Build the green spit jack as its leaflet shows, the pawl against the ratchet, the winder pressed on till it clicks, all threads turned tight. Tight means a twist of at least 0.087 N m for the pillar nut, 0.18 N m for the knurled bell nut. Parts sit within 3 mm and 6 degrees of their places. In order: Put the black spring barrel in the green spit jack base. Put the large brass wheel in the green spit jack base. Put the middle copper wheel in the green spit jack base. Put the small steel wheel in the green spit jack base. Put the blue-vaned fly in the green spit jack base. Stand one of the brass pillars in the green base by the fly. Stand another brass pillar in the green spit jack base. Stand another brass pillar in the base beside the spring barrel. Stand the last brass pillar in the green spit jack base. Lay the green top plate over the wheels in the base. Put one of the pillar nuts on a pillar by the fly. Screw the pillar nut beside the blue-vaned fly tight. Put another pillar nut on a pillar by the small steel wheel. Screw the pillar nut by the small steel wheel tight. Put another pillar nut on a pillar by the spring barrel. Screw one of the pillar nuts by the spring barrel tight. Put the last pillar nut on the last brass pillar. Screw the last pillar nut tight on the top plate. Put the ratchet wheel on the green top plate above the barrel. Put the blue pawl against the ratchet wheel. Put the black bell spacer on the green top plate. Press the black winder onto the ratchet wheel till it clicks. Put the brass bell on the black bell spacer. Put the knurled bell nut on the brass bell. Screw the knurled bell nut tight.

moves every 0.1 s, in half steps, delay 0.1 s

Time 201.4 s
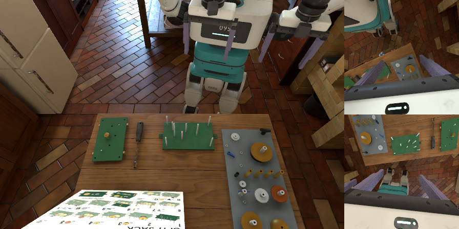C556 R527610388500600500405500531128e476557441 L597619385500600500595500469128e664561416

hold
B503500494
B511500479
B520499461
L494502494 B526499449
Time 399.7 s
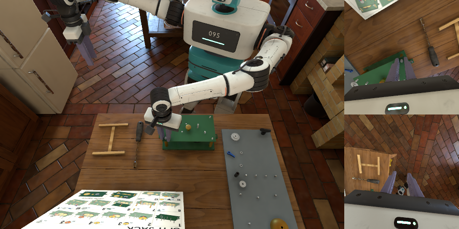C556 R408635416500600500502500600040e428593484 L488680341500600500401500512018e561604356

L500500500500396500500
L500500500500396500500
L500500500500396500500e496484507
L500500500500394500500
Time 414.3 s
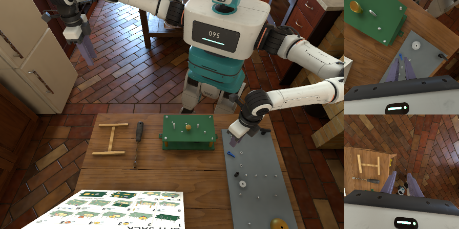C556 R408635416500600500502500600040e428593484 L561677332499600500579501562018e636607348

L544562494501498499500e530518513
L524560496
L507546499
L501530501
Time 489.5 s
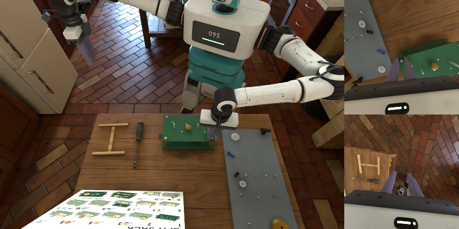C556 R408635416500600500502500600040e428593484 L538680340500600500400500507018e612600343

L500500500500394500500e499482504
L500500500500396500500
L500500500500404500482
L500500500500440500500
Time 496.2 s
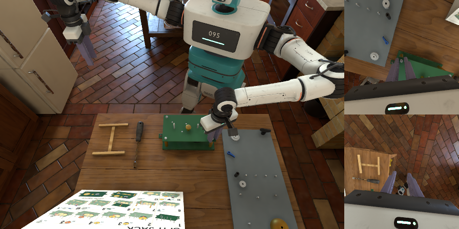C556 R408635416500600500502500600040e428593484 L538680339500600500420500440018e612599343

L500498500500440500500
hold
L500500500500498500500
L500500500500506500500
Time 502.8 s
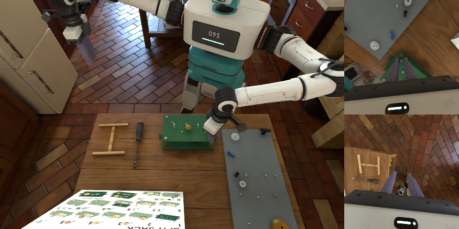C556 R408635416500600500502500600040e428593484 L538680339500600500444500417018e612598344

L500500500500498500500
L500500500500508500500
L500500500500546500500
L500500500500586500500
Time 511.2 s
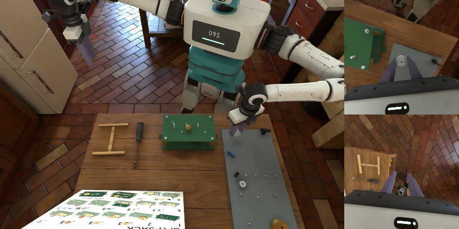C556 R408635416500600500502500600040e428593484 L565684351500600500590500544038e638609348

L448466503500466500500
L442466503500466500500
L441466505500464500500
L441464505499464501500
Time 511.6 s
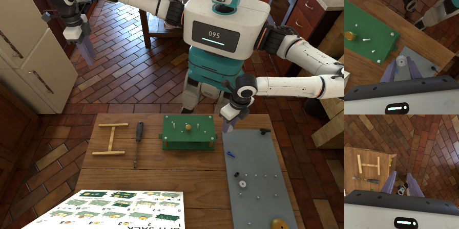C556 R408635416500600500502500600040e428593484 L553676351501600500575499566038e625604345

L442466503500464503500
L441466505501464501500
L441466505500464500500
L442466503499464501500
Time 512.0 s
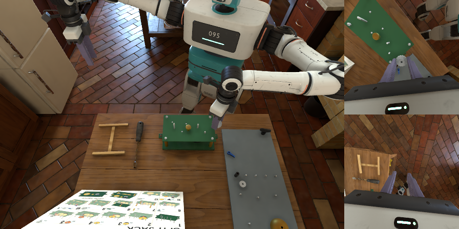C556 R408635416500600500502500600040e428593484 L541670352500600500557499582038e616600343

L445466503499466501500
L448472503499468501500e452472508
L453496504500472500500e456484506
L462520504500476500500
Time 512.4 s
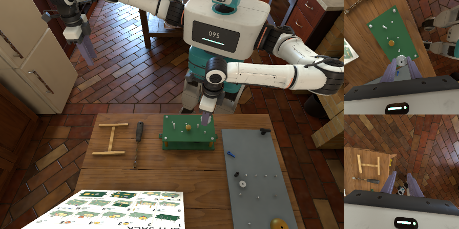C556 R408635416500600500502500600040e428593484 L527662353500600500530500595038e601594345

L479536501500486500500
L492540500
L500528500500498503500
L501514501
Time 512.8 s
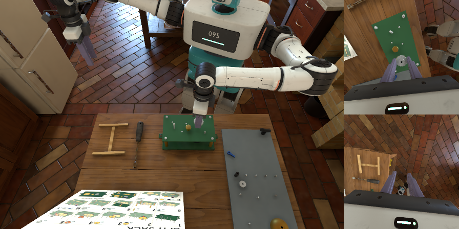C556 R408635416500600500502500600040e428593484 L523670354501600500522500598038e598598344

L500506500
hold
hold
hold
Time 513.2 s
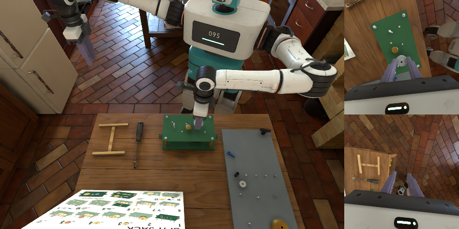C556 R408635416500600500502500600040e428593484 L523671354500600500521500598038e598598344

hold
L500502500
L500506500
L501510501
L500510500
L500510500
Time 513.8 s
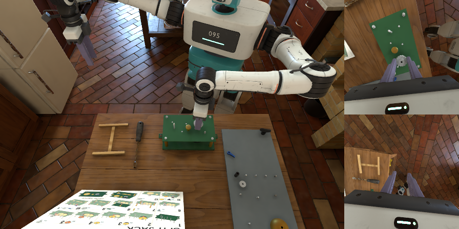C556 R408635416500600500502500600040e428593484 L523673354500600500521500598038e598599344

L500508500
L500508500
hold
hold
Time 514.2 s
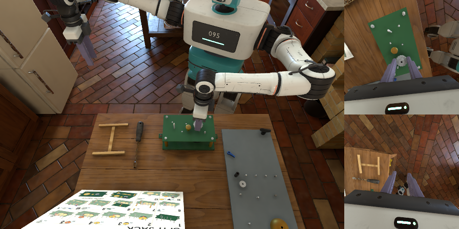C556 R408635416500600500502500600040e428593484 L523675354500600500521500598038e598600343

hold
L500506500
L500514500
L500522500
L500524500
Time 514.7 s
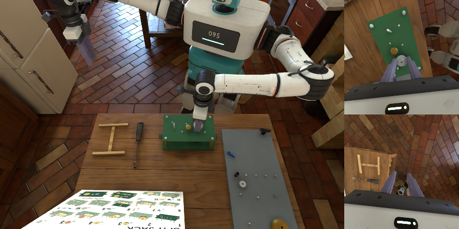C556 R408635416500600500502500600040e428593484 L523677354500600500521500598038e598600343

L500520500
L500512500500500500510
L500504500500500500507
hold
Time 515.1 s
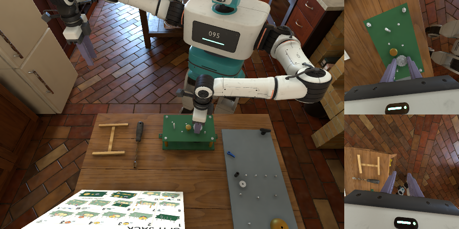C556 R408635416500600500502500600040e428593484 L523681354500600500521500598038e597603343

hold
hold
hold
hold
L500490500
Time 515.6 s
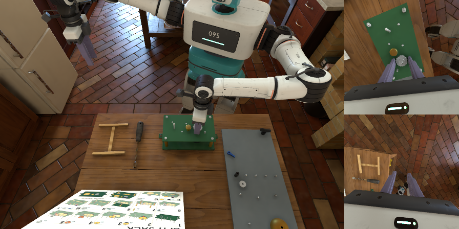C556 R408635416500600500502500600040e428593484 L523681354500600500521500598045e597603343

L501474499
L501452499500498500500
L503434497500494500500
L507430496500482500500
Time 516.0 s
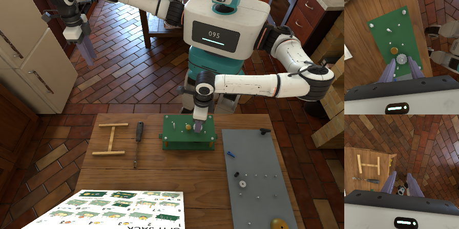C556 R408635416500600500502500600040e428593484 L524673354500600500520500598045e598598344

L513442493500472500482
L513468490500468500500
L514492489500466500500e511486503
L516506490500464497500
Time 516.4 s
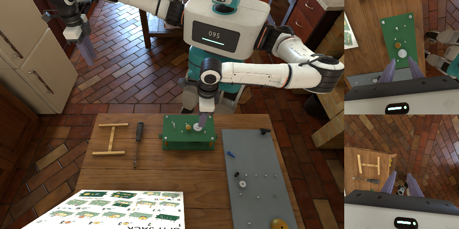C556 R408635416500600500502500600040e428593484 L526663352499600500499500600027e602594345

L516508490500464500500
L516508490500464500500
L517506489500466500500
L516506490500466500500
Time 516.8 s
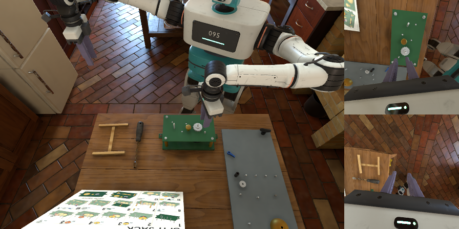C556 R408635416500600500502500600040e428593484 L529664350500600500475500597027e604593345

L516508490500464500500
L514508489500464500500
L514508489500464500500
L516506490500466500500
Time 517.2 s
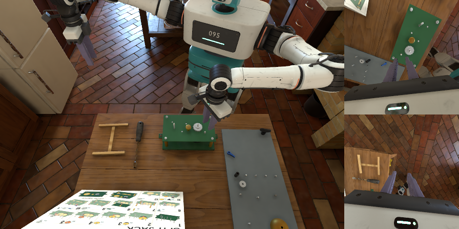C556 R408635416500600500502500600040e428593484 L533666347500600500446500584027e609594345

L516506490500466500500
L516506490500464500500
L516508487500464500500e511494503
L514508489500466500500
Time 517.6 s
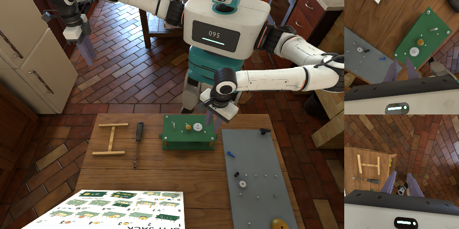C556 R408635416500600500502500600040e428593484 L537667345500600500425500567027e612594345

L516506490500466500500
L516506490500464500500
L516506490500464500500
L516508490500466497500
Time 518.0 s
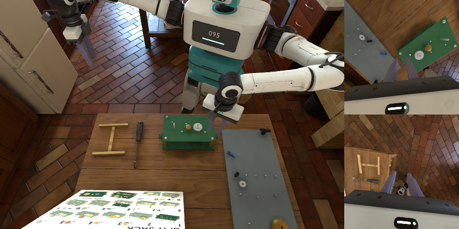C556 R408635416500600500502500600040e428593484 L540669343499600500410499544027e616594345

L516508490499466499500
L514506489500464500500
L514506489500464500500
L516506490500464500500
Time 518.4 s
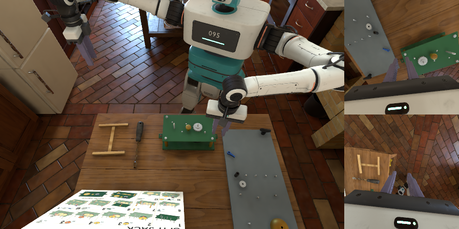C556 R408635416500600500502500600040e428593484 L543670340500600500402500518027e618594346

L516506490500464500500
L516506490500466500500
L514508489500466500500e513496504
L514508489500464500500e513494504
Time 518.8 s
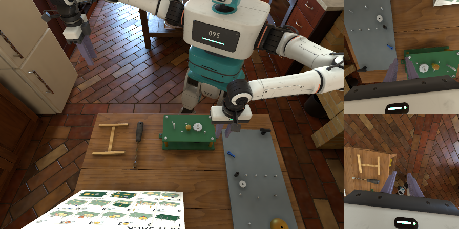C556 R408635416500600500502500600040e428593484 L547672338500600500400500491027e621594346

L516506490500464500500
L516506490500466500500
L516508490500466500500
L514508489500464500500
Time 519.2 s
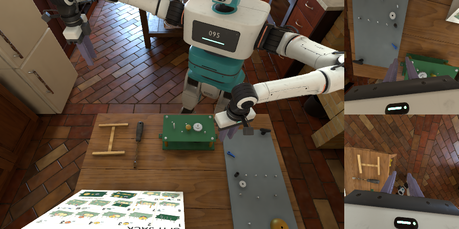C556 R408635416500600500502500600040e428593484 L550673336500600500407500464027e624594347

L516506490500464500500
L517506489500464500500
L517508489500466500500
L514512489500468500500
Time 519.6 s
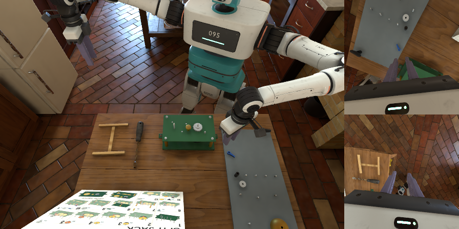C556 R408635416500600500502500600040e428593484 L554675334500600500420500439027e627595347

L511522492499470499500
L510546493499474499500
L509566494500482500500e497518494
L506564497500490500500
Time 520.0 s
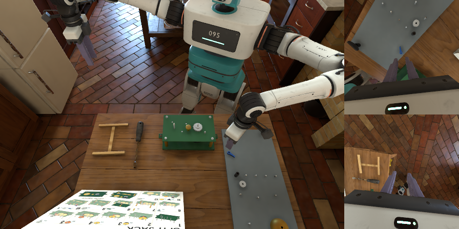C556 R408635416500600500502500600040e428593484 L556683332500600500435500424027e628598347

L501548499
L500528500
L500514500
hold
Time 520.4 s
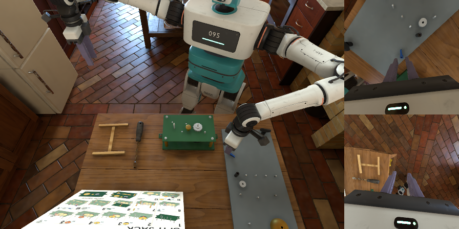C556 R408635416500600500502500600040e428593484 L557692331500600499437500422027e627601346

hold
hold
L500500500
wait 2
L500514500
L499528501
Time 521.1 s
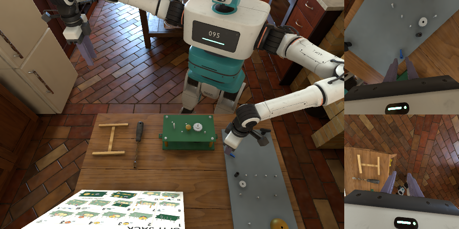C556 R408635416500600500502500600040e428593484 L557693331500600499437499422027e627601345

L499534501
L500530500
L500518500
hold
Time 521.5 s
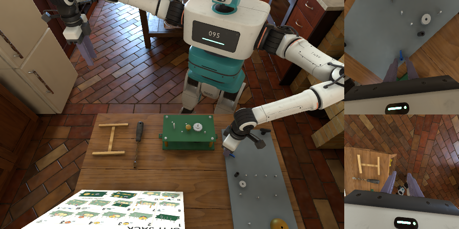C556 R408635416500600500502500600040e428593484 L557699332500600500437500422027e625604345

hold
L500498500501500501473
hold
L499500499500500500500
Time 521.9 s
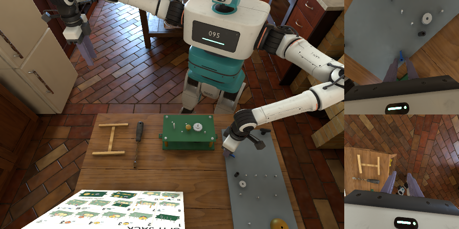C556 R408635416500600500502500600040e428593484 L557699332500600500437500422014e626604345

hold
L500498500
L501488501
L500474500
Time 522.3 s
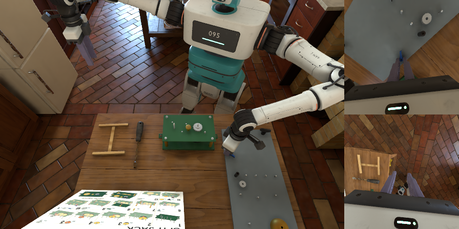C556 R408635416500600500502500600040e428593484 L557698332500600500437500422012e626604345

L499452501500504500500
L497432503500508500500
L494432503500518500500e503470509
L491444506501526499500
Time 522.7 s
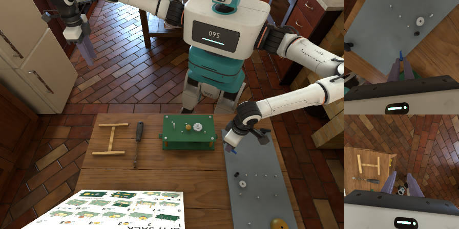C556 R408635416500600500502500600040e428593484 L556687332499600499434499425012e627600346

L489464508501532499500
L489480508500534500500
L487488507500536500500
L487488507500536500500
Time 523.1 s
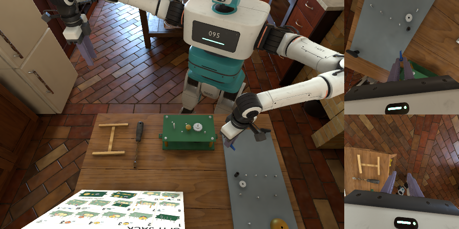C556 R408635416500600500502500600040e428593484 L553680334500600500415500447012e626597347

L487488507500536500500
L489486508500536500500
L489486508500536500500
L487488507500536500500
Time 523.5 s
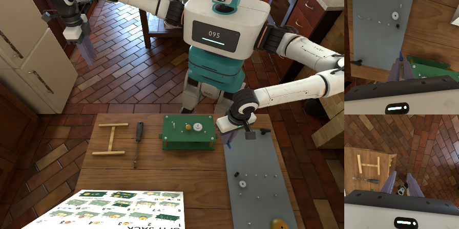C556 R408635416500600500502500600040e428593484 L551677335500600500404500473012e624596346

L486488508500536500500
L486488508500536500500e489492500
L489488508500536500500e490490501
L487486507500536500500
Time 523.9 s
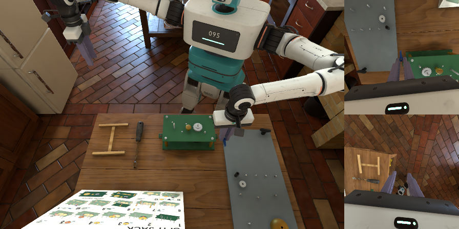C556 R408635416500600500502500600040e428593484 L548674337500600500400500501012e621595346

L487486507500536500500
L489488508500536500500
L489488508500536500500
L489486508500536500500
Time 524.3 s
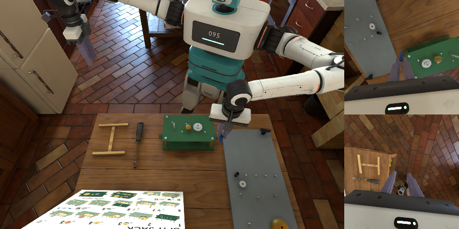C556 R408635416500600500502500600040e428593484 L545671339500600500404500529012e619594346

L486486508500536500500
L487488507500536500500
L487488507500536500500
L487486507501536501500
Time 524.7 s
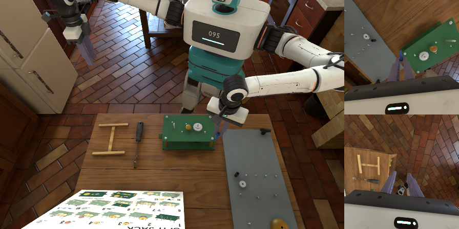C556 R408635416500600500502500600040e428593484 L543669340500600500414500551012e617594346

L489486508500536500500
L489488508500536500500
L487488507500536500500e487492501
L487488507500536500500
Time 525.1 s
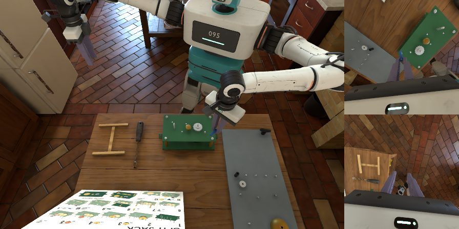C556 R408635416500600500502500600040e428593484 L539665342500600500434500575012e614593345

L487486510500536500500
L489486508500534500500
L487488507500534500500
L487488507500536500500
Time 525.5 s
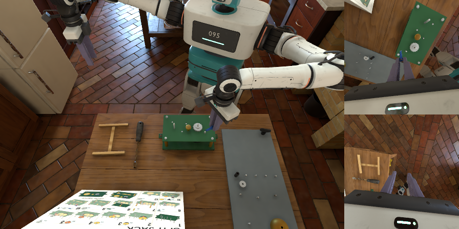C556 R408635416500600500502500600040e428593484 L537662344500600500457500590012e612593345

L487486507500536500500
L489488508500536500500
L489496508500534500500
L489506505500532500500
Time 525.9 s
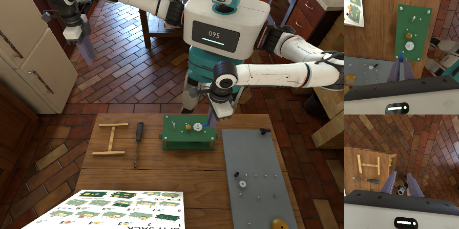C556 R408635416500600500502500600040e428593484 L534660346500600500484500599012e609593345

L490536504500526500500
L493564504500518500500e492524491
L497568503500510500500e496524493
L499552501e500520494
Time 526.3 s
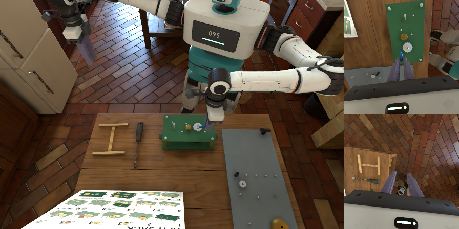C556 R408635416500600500502500600040e428593484 L532671347500600500499500600012e607597344

L500530500
L500512500
L501504499
hold
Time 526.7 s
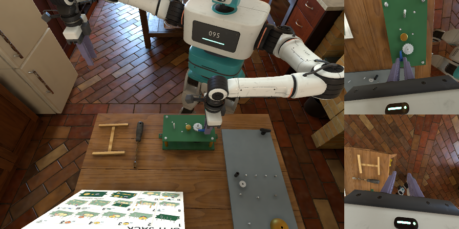C556 R408635416500600500502500600040e428593484 L532676346500600500499500600012e607599343

L500502500
hold
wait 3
L500504503
L500508503
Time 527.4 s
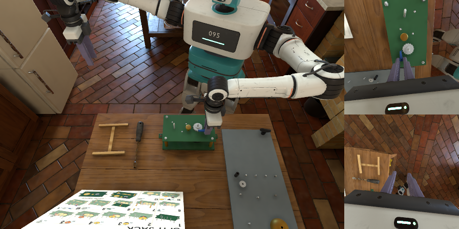C556 R408635416500600500502500600040e428593484 L532676347500600500499500600012e607600343

L500512500
L500512500
L500510500
L500506500
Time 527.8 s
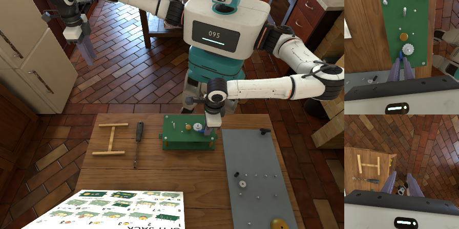C556 R408635416500600500502500600040e428593484 L532678347500600500499500600012e607601343

hold
hold
L500504500500506500500
L500506500500510500500
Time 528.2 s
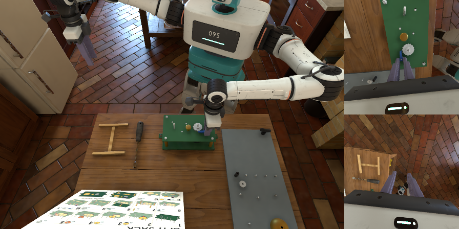C556 R408635416500600500502500600040e428593484 L532679347500600500499500600012e607601343

L500508500500510500500
L500506500500510500500
L500504500
L500502500500502500510
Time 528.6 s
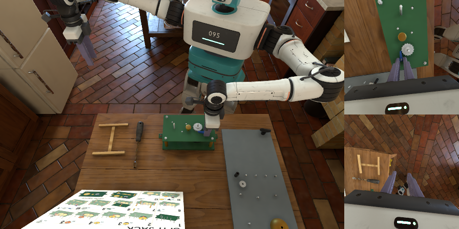C556 R408635416500600500502500600040e428593484 L532680347500600499507501600012e607602342

L500502500500502500506
hold
hold
hold
